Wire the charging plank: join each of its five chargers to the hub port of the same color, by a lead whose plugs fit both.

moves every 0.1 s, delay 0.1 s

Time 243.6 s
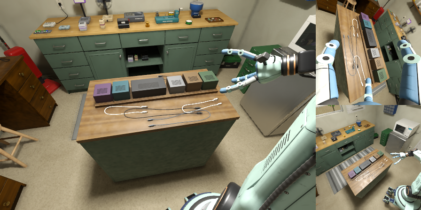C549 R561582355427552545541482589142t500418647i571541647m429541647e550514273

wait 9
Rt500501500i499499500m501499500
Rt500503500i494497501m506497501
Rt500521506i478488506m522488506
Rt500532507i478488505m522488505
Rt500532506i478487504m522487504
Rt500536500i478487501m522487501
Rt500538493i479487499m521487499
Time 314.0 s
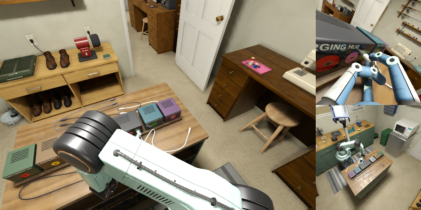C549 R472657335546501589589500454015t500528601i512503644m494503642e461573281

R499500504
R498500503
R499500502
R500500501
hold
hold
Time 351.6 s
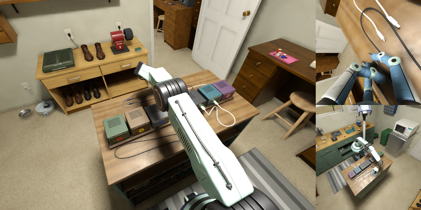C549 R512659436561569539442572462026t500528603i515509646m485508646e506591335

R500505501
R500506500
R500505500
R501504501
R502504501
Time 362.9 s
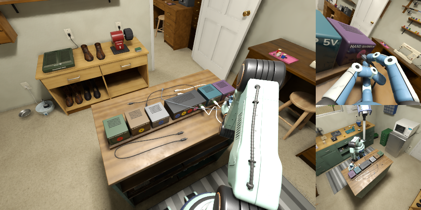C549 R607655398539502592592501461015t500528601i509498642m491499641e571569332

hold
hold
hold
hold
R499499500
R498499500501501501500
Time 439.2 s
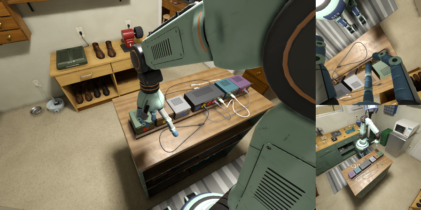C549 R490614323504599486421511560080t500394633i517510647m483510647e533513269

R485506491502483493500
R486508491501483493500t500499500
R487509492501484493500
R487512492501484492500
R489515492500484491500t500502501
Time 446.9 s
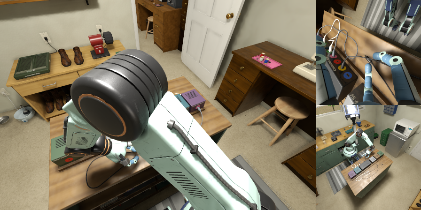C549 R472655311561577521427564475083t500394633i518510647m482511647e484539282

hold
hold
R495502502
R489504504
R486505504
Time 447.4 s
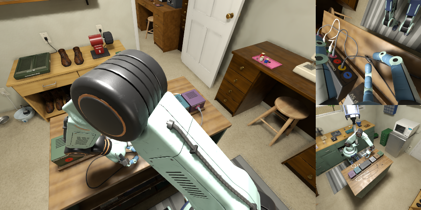C549 R471655311561577521427564475083t500393633i518510647m482511647e484540282

R487505504
R489506504
R491509504
R496511503
R502512503
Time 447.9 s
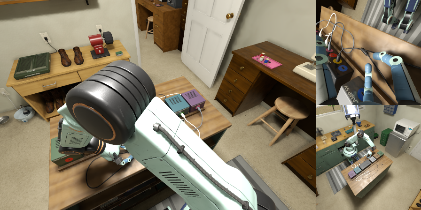C549 R465659314561577521428564475083t500393633i518510647m482511647e479545283

R507508504
R511505505
R513502506
R513501506
R513500507
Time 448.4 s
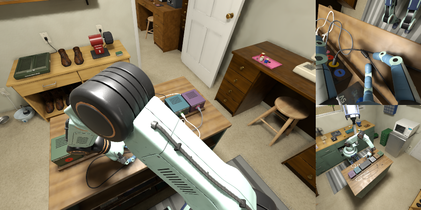C549 R469663316561577521428564475083t500393633i518511647m482511647e480546285

R513500506
R507500503
R502500501
hold
hold
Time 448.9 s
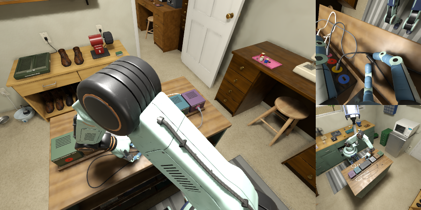C549 R474663318561577521427564475083t500393633i518511647m482511647e482545287

R500501500
R500502500
R500503500
R500504500
R500504500
R500503500
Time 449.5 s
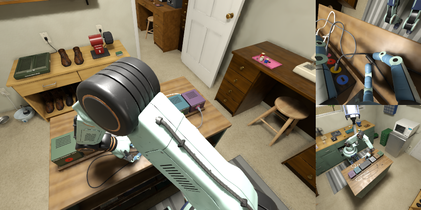C549 R474664318561577521427564475083t500393633i518510646m482511647e481546287

R500500500
R501499501
hold
hold
hold
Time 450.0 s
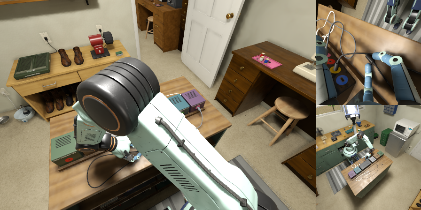C549 R474664319561577521427564475082t500393633i518509646m482510647e481546287

hold
R500501500
hold
R500501500
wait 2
R501501500i486493496m513493497
Ri481491490m518490490
Ri482491489m518490489
Ri482491488m518491488
Ri481495488m519494488
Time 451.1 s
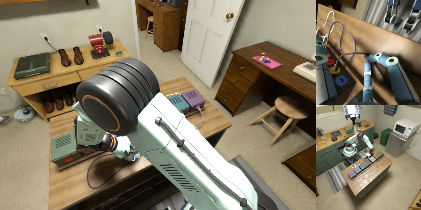C549 R474665318561577521427564475069t500393633i510502643m489503643e481546287

Rm520496488
Ri483502491m519495488
Rt500501500i489501493m513495490
Rt500501501
Rt500502501
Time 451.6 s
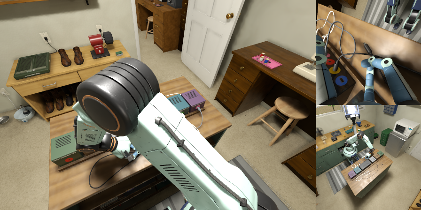C549 R474664318561577521427564475064t500394633i494492630m500505639e481546287

Rt500503502
hold
R500499500t500502501
R500493500
R500487500
R500490500
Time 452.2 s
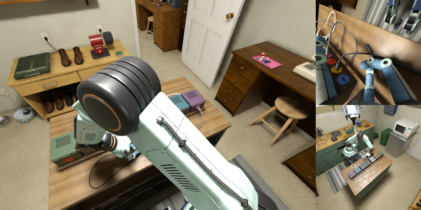C549 R474662318561577521427564475063t500398635i492492628m501504638e482545287

hold
hold
hold
Ri503506508m488504506
Ri515512513m483505508
Ri515512513m483505508
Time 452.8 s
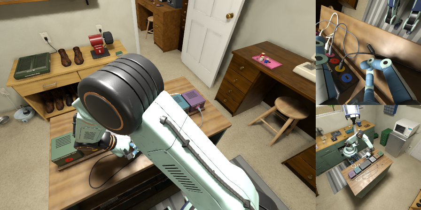C549 R474661319561577521427564475063t500398635i492494631m497506640e483543286

Ri516511511m489503504
Ri516510508
hold
hold
Ri504502501
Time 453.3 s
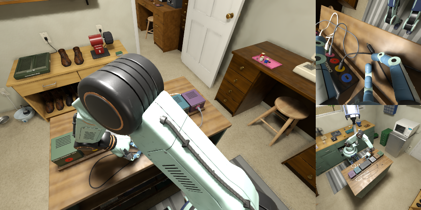C549 R474661319561577521427564475077t500398635i515509646m482510646e483543287

Rt500499499
Rt500496498
Rt500496497
Rt500498498
R500499500t500501500
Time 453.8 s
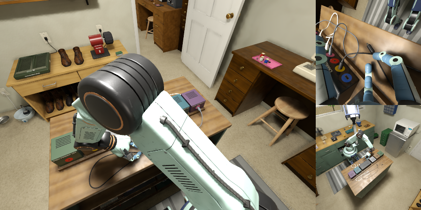C549 R474661319561577521427564475082t500394633i518510647m482511646e483543287

R500492500500503500500t500499500
R501486500500505500500
R507487499500506500500
R512492498500507500500t500502501
R516496498500507499500
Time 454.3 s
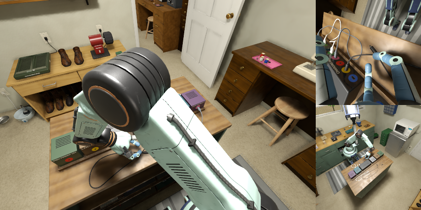C549 R476656318562577516426564481083t500393633i518510647m482511646e486541286

R517500498500505499500t500501500
R516504497500503500500t500499499
R513508497t500498499
R507512498
R499515499
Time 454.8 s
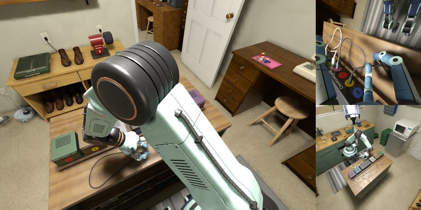C549 R484658317563577512425564486083t500393632i518510647m482511646e488539288

R491514499t500501500
R488510499t500501501
R491505499
hold
Rt500501500
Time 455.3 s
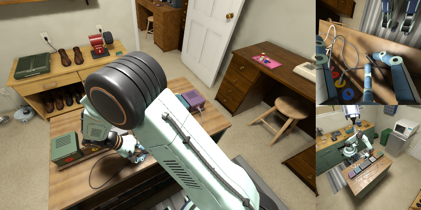C549 R480663316563576512425565486082t500394633i518510647m482509646e484544289

Rt500501500
hold
Rt500499499
R500502500t500498499
R500503500
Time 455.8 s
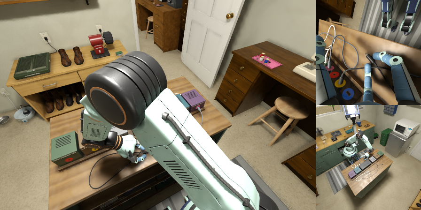C549 R480663316563577512425564486082t500394633i518510647m482509646e484544289

R500503500
R500503500t500501500
R500504500
R500504500
R500504499t500499500
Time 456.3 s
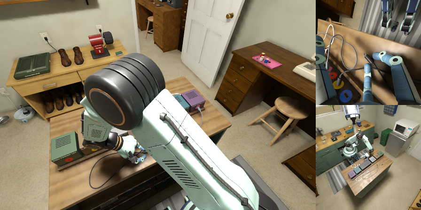C549 R480665316563576512425564486082t500394633i518509646m481508646e483545289

R500500500i500503501
Ri501505502
Rt500502501i501507502
Ri502507502
hold
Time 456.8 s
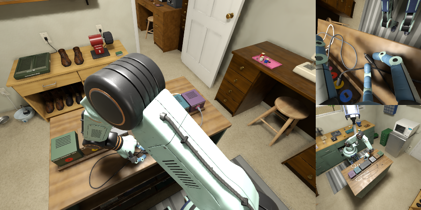C549 R480665316563577512425564486081t500394633i518510646m481508646e483545290

Rt500499499i503507502
hold
R500502499i504507502
R500503499
Rt500499500i505507503
Ri506508503
Ri507509503
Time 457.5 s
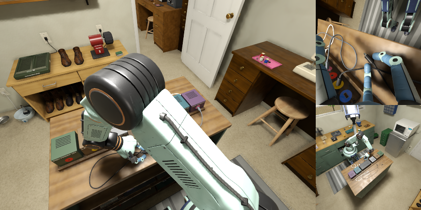C549 R480665316563576512425564486082t500393632i517510646m481508646e483545289

Rt500502501i508509503
Ri504504502m514495497
Ri502502501m519492490
Rt500499499i501501501m519492489
Ri488494498m518492487
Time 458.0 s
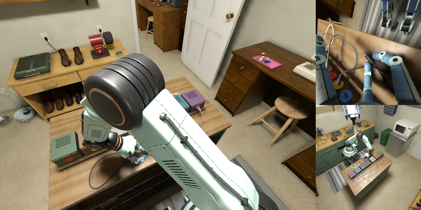C549 R480665316563577512425564486074t500395633i517509646m490504644e483545289

Ri485493495m516493486
Rm514492485
Ri493496496m513492484
Rm509495486
Rt500501501m505497489
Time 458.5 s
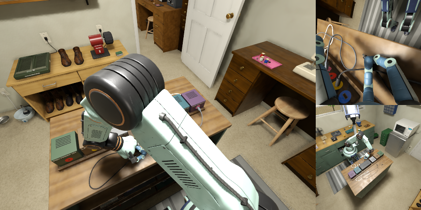C549 R480665316563577512425564486068t500394633i504502642m514492622e483545290

Rt500503502m502499492
Rt500504502m500499493
Rm500500493
Rm500500493
R500497500m500500493
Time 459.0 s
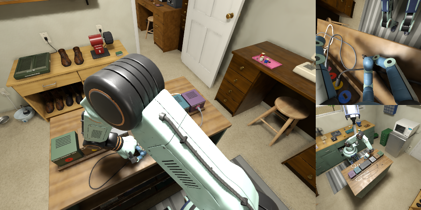C549 R480665316563577512425564486069t500398635i503502641m519489608e483545290

R500490500m499500493
R500488500m499501493
R500493500m499501494
hold
hold
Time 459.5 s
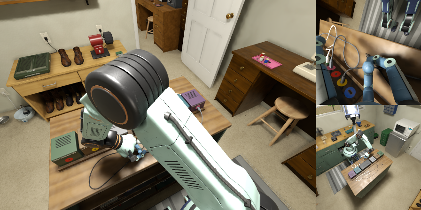C549 R480662316563577512425564486068t500398634i503502641m518490597e485543289

hold
Ri507504505m500500509
Ri515509505m496502513
Ri514508505m492504517
Rm491505516
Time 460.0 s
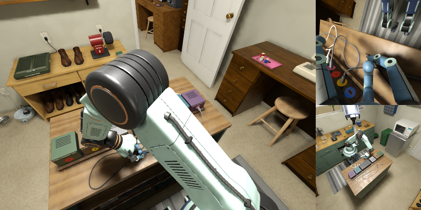C549 R480662316563577512425564486072t500398634i509505645m518490602e485543289

Rm490506516
Rm488507515
Rm487508514
Rm486508513
Rm489506510
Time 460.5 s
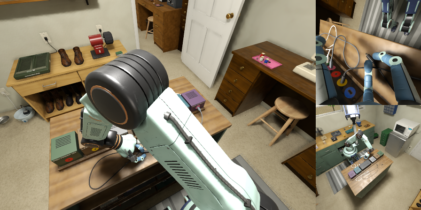C549 R480662316563576512425564486067t500398634i518510647m502499626e485543289

Rm492505508
Rm494503507
Rm495503506
Rm502499504
Rt500498499m495503505
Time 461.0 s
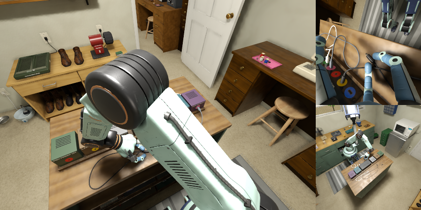C549 R480662316563577512425564486074t500398635i518510647m489506639e485543289

Rt500498500m494504506
Rt500498500m493504505
Rt500497499
Rt500499499
hold
